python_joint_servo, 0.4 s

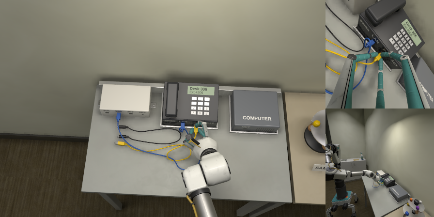R joints 41 57 -61 92 58 -31 87, 717 -329 46, 64 32 -70, 56 -82 14, 10, tips 0 -13 201, 8 5 200, -8 8 198. Torso joints 419. Base. Camera 267 -347 1248, 38 12 -92, 29 -96 -1
arm.servo_j([0.717, 1.001, -1.068, 1.602, 1.009, -0.544, 1.527])
arm.gripper.move(0.010)
arm.move_thumb(0.000, -0.013, 0.201)
arm.move_index(0.008, 0.005, 0.200)
arm.move_middle(-0.008, 0.008, 0.198)
torso.move(0.419)
base.move(0.000, 0.000, 0.000)

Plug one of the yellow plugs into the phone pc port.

arm.servo_j([0.729, 0.985, -1.070, 1.582, 1.015, -0.550, 1.518])
arm.gripper.move(0.000)
arm.move_thumb(0.000, 0.000, 0.196)
arm.move_index(-0.001, 0.000, 0.197)
arm.move_middle(0.002, -0.004, 0.192)
